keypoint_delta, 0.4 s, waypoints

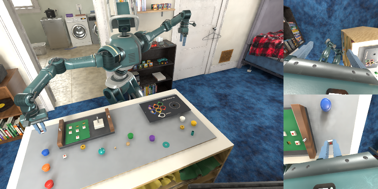R -560 632 560, -1 100 -1, -86 -1 -51, 14. L 335 401 1304, 0 100 0, -2 0 -100, 110. Base. Camera 1573, -1 58 81, 100 2 0

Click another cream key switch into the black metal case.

R593473543492499492514499509 L500500500 B500500500
